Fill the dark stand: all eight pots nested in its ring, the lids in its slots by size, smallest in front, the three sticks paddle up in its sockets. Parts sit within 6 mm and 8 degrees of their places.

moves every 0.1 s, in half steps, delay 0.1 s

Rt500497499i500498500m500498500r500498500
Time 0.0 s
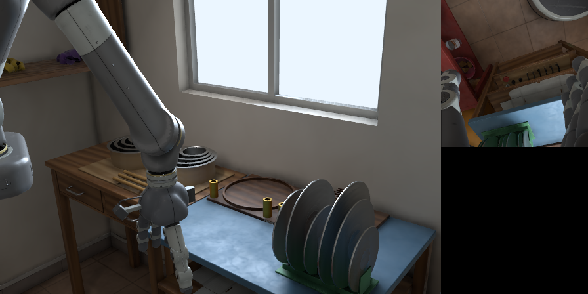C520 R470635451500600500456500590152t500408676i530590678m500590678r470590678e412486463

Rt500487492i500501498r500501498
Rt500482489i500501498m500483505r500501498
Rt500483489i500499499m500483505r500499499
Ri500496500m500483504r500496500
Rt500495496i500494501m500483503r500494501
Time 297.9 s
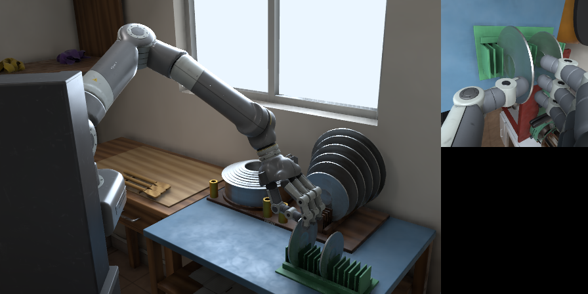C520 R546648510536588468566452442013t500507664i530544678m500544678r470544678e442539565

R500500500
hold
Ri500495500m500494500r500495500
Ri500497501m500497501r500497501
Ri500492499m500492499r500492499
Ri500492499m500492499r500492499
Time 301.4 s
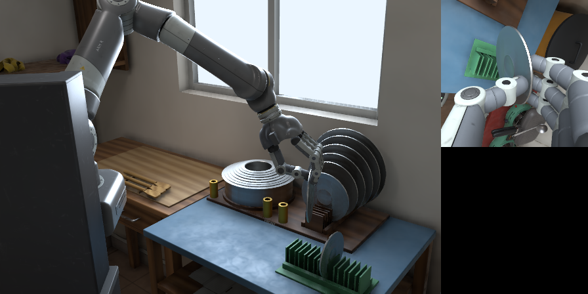C520 R553622522547587487584451478000t500507666i530527677m500527677r470527677e437510546

R518504532502464499500
R516504534502462499500
R516504534502462499500
R518504532501462497500
R518504532499462498500
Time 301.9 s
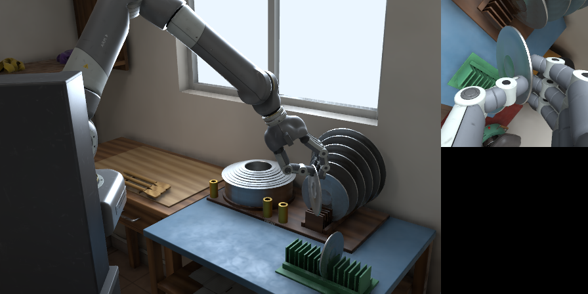C520 R558623532549587505587451508000t500507666i530527677m500527677r470527677e447502530

R518502532502462499500
R516502534502462499500
R518502532502464499500
R516506533502464499500e537506474
R518506532502462499500e537510478
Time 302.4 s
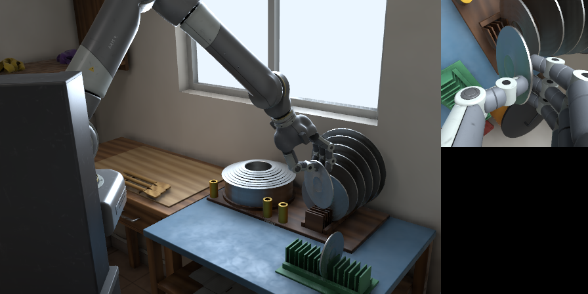C520 R562624541545586522578450538000t500507666i530526677m500527677r470527677e457501519

R517508530500464500500e539514478
R516510526500468500500e536516481
R512514523502472499500e533518486
R511516519502478499500e531516491
R509516514502484499500
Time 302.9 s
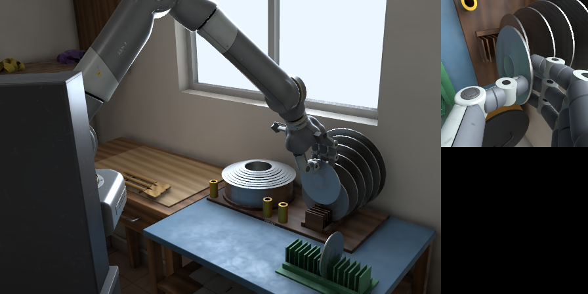C520 R566628549536586535562450560000t500507666i530526677m500527677r470527677e466505516

R506516511500490500500
R502514506500494500500
R501508504
hold
R500500500
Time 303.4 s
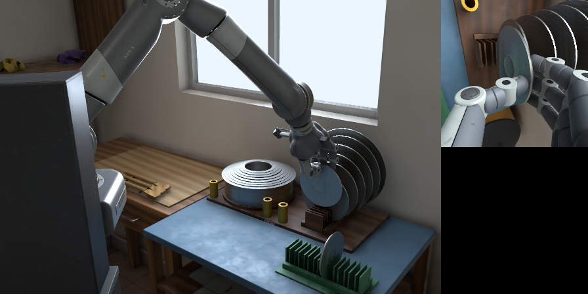C520 R568631551534586538558449564000t500507666i530526677m500527677r470527677e470507515

hold
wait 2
R497500499
R497504499
R499506498
R499508498
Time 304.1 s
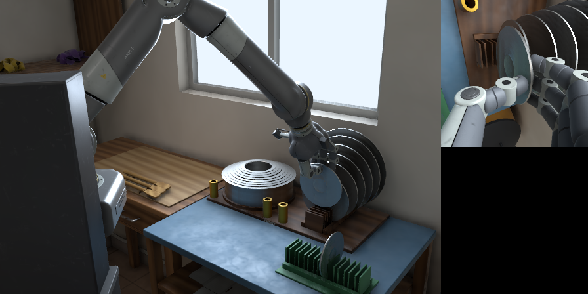C520 R567632551534586538558449564000t500507666i530526677m500527677r470527677e470507515

R499508498
R499506498
R499508498
R500510500
hold
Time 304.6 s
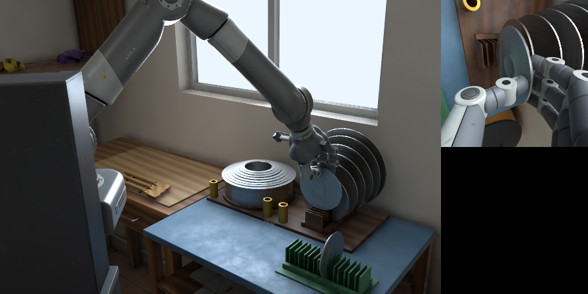C520 R567634551534586538558449564000t500507666i530526677m500527677r470527677e471508515

R500502500
hold
hold
R501510502498498501500
R501522504495498504500
R501532504494500506500
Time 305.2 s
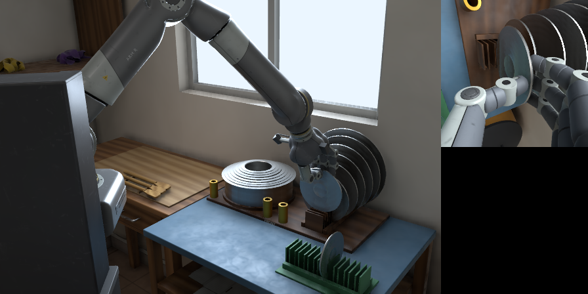C520 R567636551533587537558450565000t500507666i530526677m500527677r470527677e473510516

R501536504495502504500
R503534501
R500530500498500501500
R499520498
R500510500
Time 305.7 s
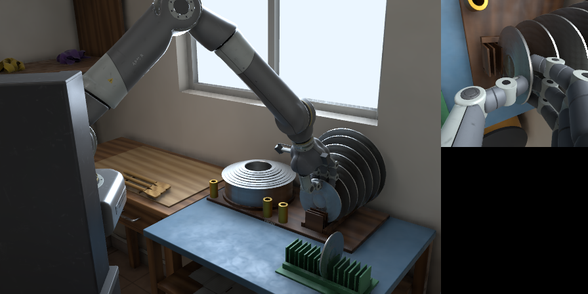C520 R568645552530589534560455566000t500507666i530526677m500527677r470527677e476515519

R499504498
hold
hold
hold
Rt500488507i500500501m500499500r500499500
Ri500499500m500499500r500499500
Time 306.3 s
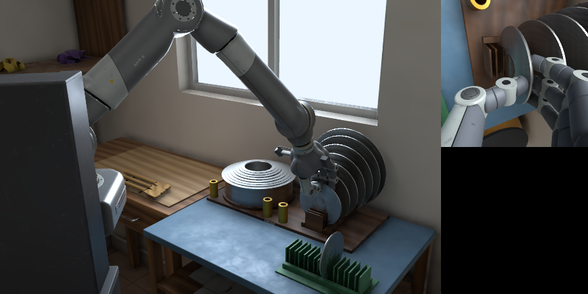C520 R568646551531589534559454566000t500505667i530527677m500527677r470527677e476515519

Rt500488507m500499500r500501500
Rt500489505i500500499m500501500r500501500
Rt500491503m500501500
Rt500493501i500501500
Rt500493501
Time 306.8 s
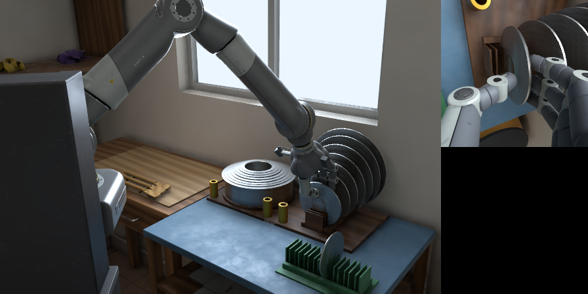C520 R568646551531589534560454566014t500489675i530526676m500527677r470528677e476515519

Rt500493501
Rt500492501
hold
hold
hold
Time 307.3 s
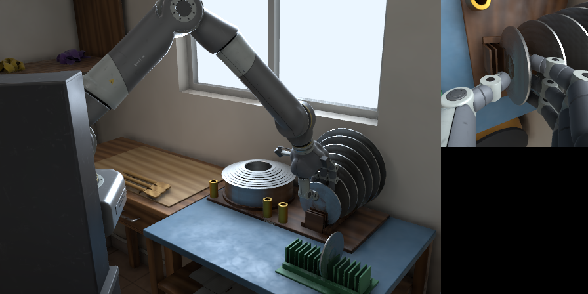C520 R568646551531589534560454566023t500480676i530527677m500527677r470528677e476515519

R500486500t500499500
R500470500
R500450500
R499436498
R499438490
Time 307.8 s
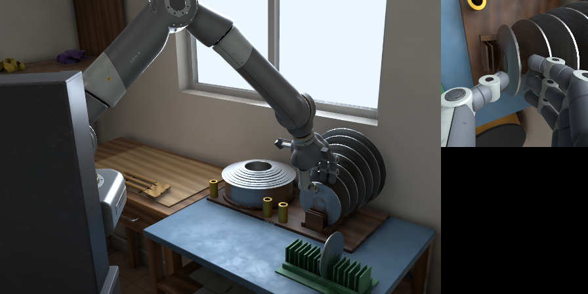C520 R568636551531589534559454566024t500480676i530527677m500527677r470528677e472511519

R497448480501502502500
R496470478501512502500
R496490482500522500500
R496502478499530498500
R495506468499534498500
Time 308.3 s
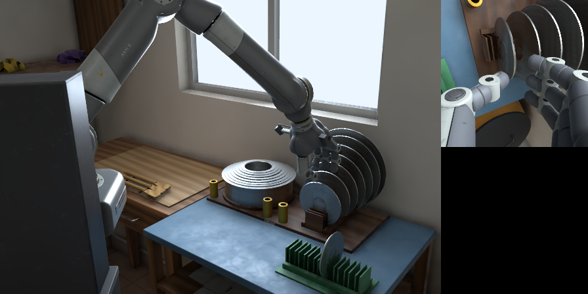C520 R567629546535589529569454556024t500480676i530527677m500527677r470528677e466506519

R494508460499538498500
R494510458500538500500
R492512458500536500500
R493512456499536498500e480506533
R493510456499538498500e480512539
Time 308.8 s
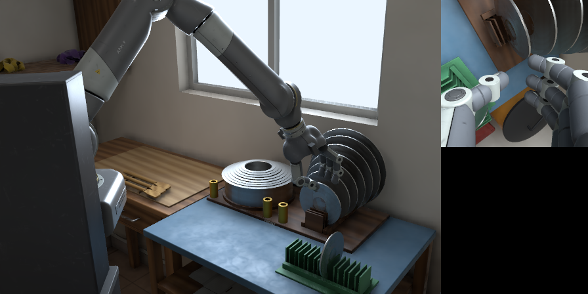C520 R565632534544588515584453529024t500480676i530527677m500527677r470528677e461505524

R493512456498538501500e482514538
R495512455498538501500e485518541
R495512455499538498500e484522546
R494512458499536498500
R494512458497536499500
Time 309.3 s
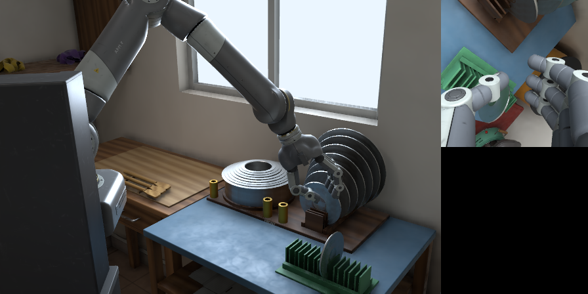C520 R564635521547588499588453497024t500480676i530527677m500527677r470528677e457510535

R495512455498538501500
R494512458500538500500
R495512457499538498500
R495512455497536499500
R495512457497536499500
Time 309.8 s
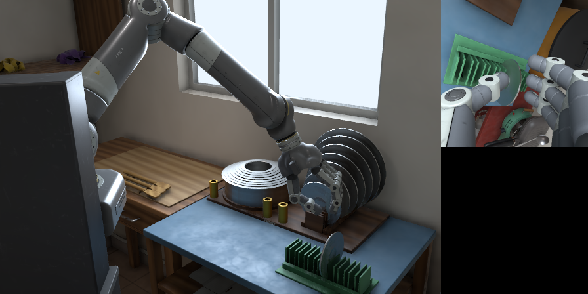C520 R562638509544588482581452467024t500480676i530527677m500527677r470528677e454522549

R495512455499538498500
R494510460500536500500
R496508463500532500500
R499508473500522500500
R498506482500514500500
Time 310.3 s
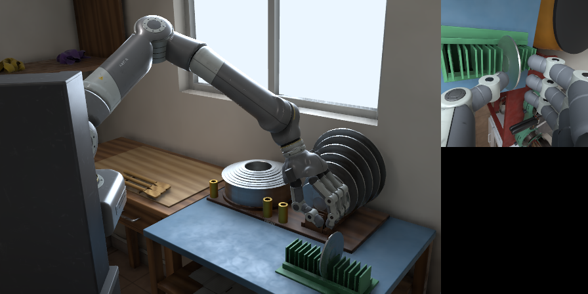C520 R561641498537588470568452444024t500480676i530527677m500527677r470528677e456535557

R499502490
hold
hold
Rt500507499i500507501m500507501r500506500
Rt500513495i500508502r500507501
Rt500513494i500507501m500507501r500507501
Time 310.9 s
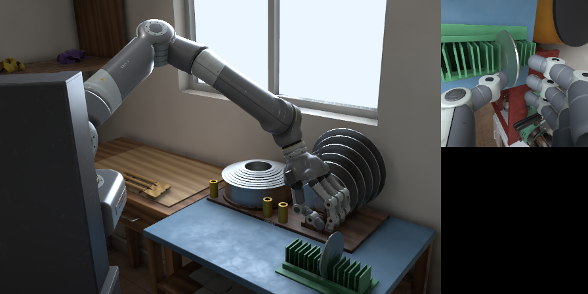C520 R561641497536588469566452442024t500482675i530530677m500530677r470531677e456536557

Rt500513494i500507501m500507501r500507501
Rt500511494i500506500m500506500r500506500
Rt500510496i500506500m500506500r500505500
Rt500509496i500505500m500506500r500505500
Rt500508497i500506500m500506500r500505500
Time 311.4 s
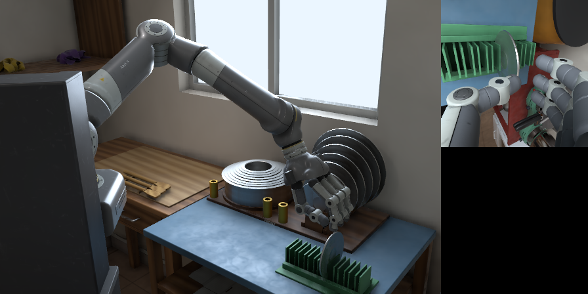C520 R561641497536588469566452442016t500500667i530540678m500540678r470540678e456536557

Rt500507497m500504500
hold
Ri500501500
hold
R500502500
R501510502
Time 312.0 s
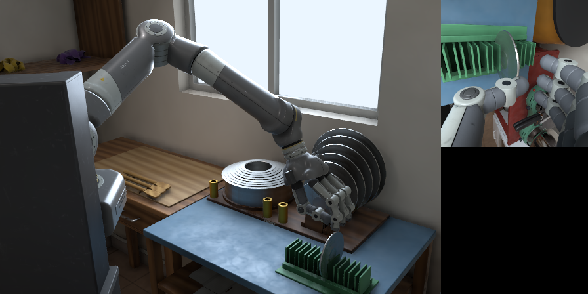C520 R561641497536588469566452442013t500508664i530544678m500544678r470544678e456537557

R501520502498502501500
R501532502
R499540503
R499538498
R503530497
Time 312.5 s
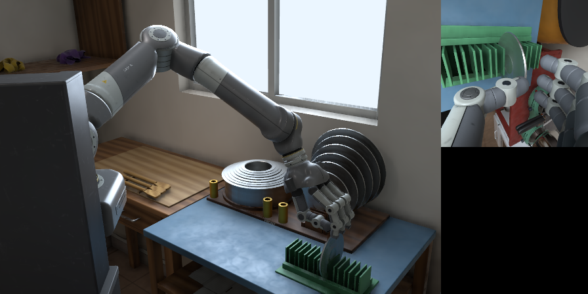C520 R561649497536588467566452442013t500508664i530544678m500544678r470544678e459542559

R505522496
R506514494
R504506494
hold
hold
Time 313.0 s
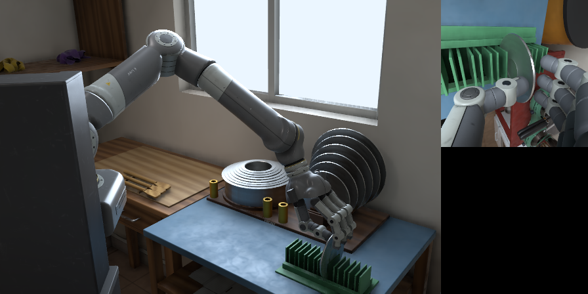C520 R562653496536588467566452442013t500508664i530544678m500544678r470544678e461543558

Ri500494500m500494500r500494500
Ri500497501m500497501r500497501
Ri500492499m500492499r500492499
Ri500492499m500492499r500492499
Ri500492499m500492499r500492499
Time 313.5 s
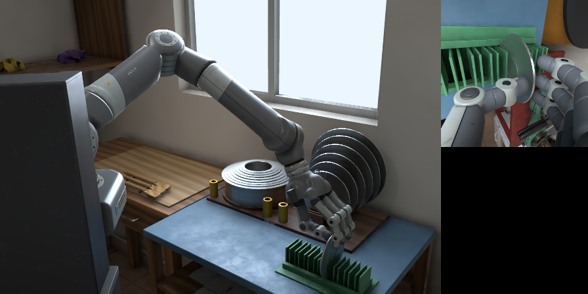C520 R562653496536588468566452442005t500508664i530537678m500537678r470536678e461543558

Ri500493499m500493499r500493499
Ri500493499m500493499r500493499
Ri500493499m500494499r500493499
Ri500494499m500494499r500494499
Rt500500499i500493498m500494499r500493498
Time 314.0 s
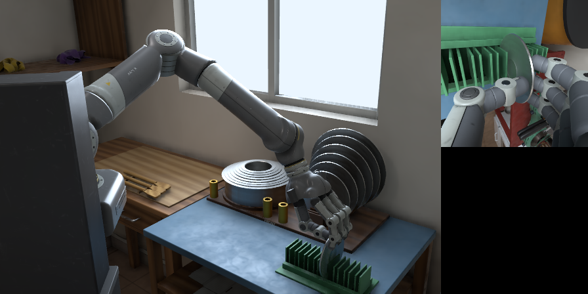C520 R562653496536588468566452442000t500507664i530528677m500528677r470527677e461543558

Rt500502497i500493498m500494499r500493498
Rt500504495
hold
Rt500506497
R500498500t500505500m500497499
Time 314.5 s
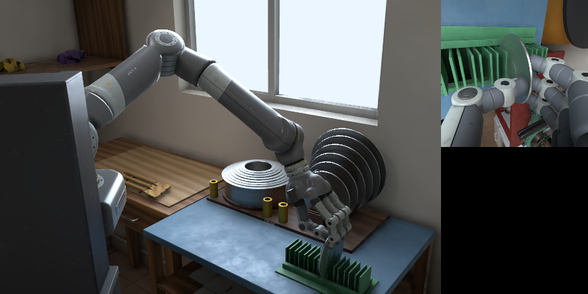C520 R562653496536588467566452442000t500507663i530526676m500526676r470526676e461543558

R500494500e495502504
R498486501
R498474501t500500501
R500462500t500499501
R500448500t500498501
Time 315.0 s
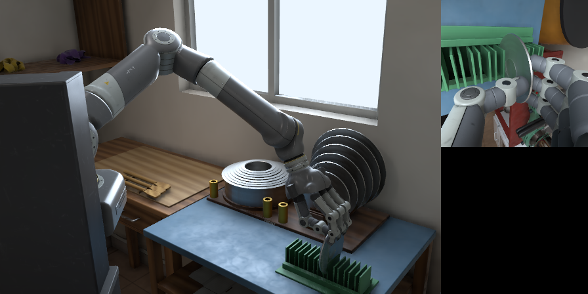C520 R562648496536588468566452442000t500507665i530526677m500527677r470526677e459541558

R499434503500498500500
R498428507500496500500
R499430509500492500500t500502500
R501444515500486500500
R501458521500482500500
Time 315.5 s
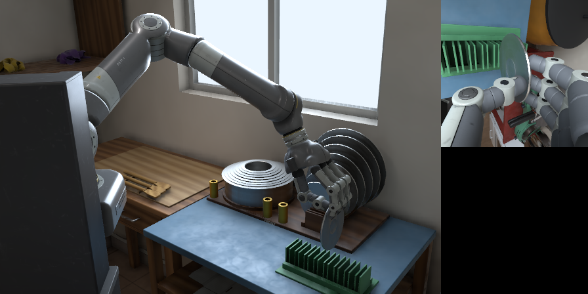C520 R562630499538588470569452446000t500505666i530526676m500526676r470525677e453530555

R500472525499476498500
R499486532499470498500e484456478
R498496537500466500500
R501500538500464500500
R501504538499462498500
